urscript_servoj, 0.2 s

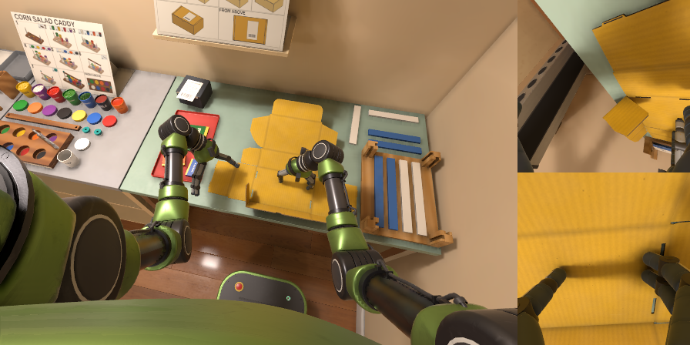R joints -15 13 76 39 -80 99, 525 -35 19, 0 -1 -100, 3 -100 1, 89, tips 0 -54 145, 12 53 146, -12 52 146. L joints 19 9 85 41 -97 151, 445 238 80, -50 -40 -77, 81 -52 -26, 126, tips 0 97 131, 12 -97 132, -12 -96 132. Torso joints 755. Base. Camera 93 15 891, 45 10 -89, 21 -98 0
servoj([-0.2542, 0.2240, 1.3195, 0.6815, -1.4026, 1.7290]) # right
rq_move(74) # right
set_thumb([0.000, -0.054, 0.145]) # right
set_index([0.012, 0.053, 0.146]) # right
set_middle([-0.012, 0.052, 0.146]) # right
servoj([0.3286, 0.1641, 1.4779, 0.7159, -1.6997, 2.6365]) # left
rq_move(0) # left
set_thumb([0.000, 0.097, 0.131]) # left
set_index([0.012, -0.097, 0.132]) # left
set_middle([-0.012, -0.096, 0.132]) # left
set_torso([0.755])
set_base([0.000, 0.000, 0.0000])

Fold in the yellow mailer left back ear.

servoj([-0.2501, 0.2237, 1.2972, 0.6900, -1.3918, 1.7126]) # right
rq_move(77) # right
set_thumb([0.000, -0.053, 0.145]) # right
set_index([0.012, 0.056, 0.147]) # right
set_middle([-0.012, 0.047, 0.147]) # right
servoj([0.3444, 0.3483, 1.1515, 0.7747, -1.6285, 2.6329]) # left
set_thumb([0.000, 0.102, 0.127]) # left
set_index([0.012, -0.101, 0.129]) # left
set_middle([-0.012, -0.101, 0.129]) # left
set_base([0.000, 0.000, -0.0002])
